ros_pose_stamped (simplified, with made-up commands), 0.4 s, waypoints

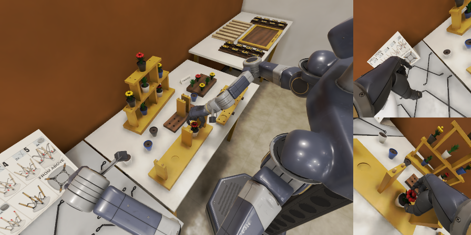R 463 -23 109, 5 3 -100, 97 23 5, 30, tips 15 15 124, 15 75 125, 6 45 66, -10 41 59, -21 41 54. L 543 498 279, 0 0 -100, -100 9 0, 52, tips 15 -1 125, 15 -92 126, 6 -43 74, -10 -40 66, -21 -39 60. Base. Camera 202 530 846, 37 -55 -74, -84 -54 -2
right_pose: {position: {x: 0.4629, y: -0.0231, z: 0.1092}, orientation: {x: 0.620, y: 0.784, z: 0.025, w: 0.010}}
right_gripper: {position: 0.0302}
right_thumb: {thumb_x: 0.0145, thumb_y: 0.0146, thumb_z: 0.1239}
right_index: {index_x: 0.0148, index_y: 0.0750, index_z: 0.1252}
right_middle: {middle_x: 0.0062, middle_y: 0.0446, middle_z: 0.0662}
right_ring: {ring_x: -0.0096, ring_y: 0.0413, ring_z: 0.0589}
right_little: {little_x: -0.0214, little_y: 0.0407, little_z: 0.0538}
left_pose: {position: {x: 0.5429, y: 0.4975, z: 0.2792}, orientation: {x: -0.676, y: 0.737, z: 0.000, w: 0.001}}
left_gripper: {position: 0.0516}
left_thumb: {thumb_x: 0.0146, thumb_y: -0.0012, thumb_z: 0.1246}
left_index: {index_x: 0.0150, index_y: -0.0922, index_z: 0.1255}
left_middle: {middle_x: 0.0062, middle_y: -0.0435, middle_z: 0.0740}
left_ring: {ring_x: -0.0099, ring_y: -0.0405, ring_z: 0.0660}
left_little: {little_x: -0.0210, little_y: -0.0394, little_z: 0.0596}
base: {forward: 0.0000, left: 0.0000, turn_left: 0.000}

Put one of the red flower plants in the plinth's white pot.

right_pose: {position: {x: 0.4634, y: -0.0231, z: 0.1137}, orientation: {x: 0.620, y: 0.784, z: 0.024, w: 0.007}}
right_gripper: {position: 0.0356}
right_thumb: {thumb_x: 0.0144, thumb_y: 0.0104, thumb_z: 0.1240}
right_index: {index_x: 0.0146, index_y: 0.0794, index_z: 0.1254}
right_middle: {middle_x: 0.0063, middle_y: 0.0446, middle_z: 0.0662}
right_ring: {ring_x: -0.0096, ring_y: 0.0414, ring_z: 0.0586}
right_little: {little_x: -0.0208, little_y: 0.0399, little_z: 0.0547}
left_pose: {position: {x: 0.5621, y: 0.4312, z: 0.2381}, orientation: {x: -0.674, y: 0.739, z: 0.000, w: 0.000}}
left_gripper: {position: 0.0502}
left_thumb: {thumb_x: 0.0154, thumb_y: -0.0014, thumb_z: 0.1245}
left_index: {index_x: 0.0150, index_y: -0.0914, index_z: 0.1255}
left_middle: {middle_x: 0.0063, middle_y: -0.0435, middle_z: 0.0734}
left_ring: {ring_x: -0.0099, ring_y: -0.0395, ring_z: 0.0660}
left_little: {little_x: -0.0210, little_y: -0.0384, little_z: 0.0596}
base: {forward: -0.0002, left: 0.0006, turn_left: 0.000}
